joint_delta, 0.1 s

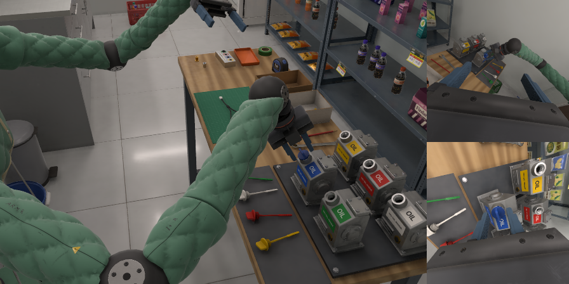R joints 79 44 -74 97 -121 80 -37, 932 -227 996, 50 1 -87, 87 -3 50, 38. L joints 57 35 -29 105 -83 65 -2, 817 95 1218, 25 -92 -30, -88 -35 33, 110. Torso joints 630. Camera 537 -927 1630, 18 77 -62, 97 -23 0

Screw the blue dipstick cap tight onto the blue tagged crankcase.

R530506459501518479220500
